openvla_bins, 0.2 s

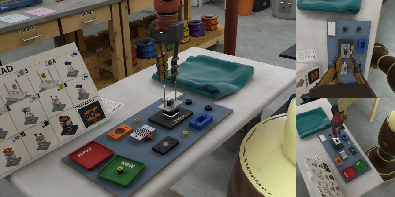R 66 -77 1095, 5 88 47, 81 25 -54, 27. Camera 631, -6 -88 -47

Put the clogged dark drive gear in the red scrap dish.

128 130 129 128 128 128 52
